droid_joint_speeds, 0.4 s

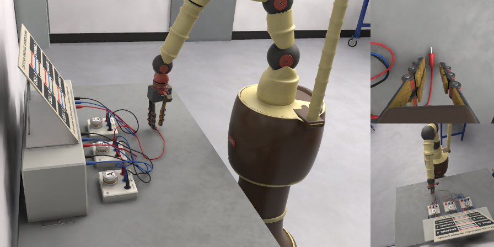R joints 18 16 44 97 -12 21 69, 495 -168 859, 2 -9 -100, -97 -25 0, 30. Torso joints 277. Base. Camera 922 1387 1736, -30 -83 -48, -95 30 8

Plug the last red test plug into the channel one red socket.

[0.00, 0.04, 0.02, -0.03, -0.02, -0.04, 0.03, 0.78, 0.000, 0.000, 0.000, 0.000]
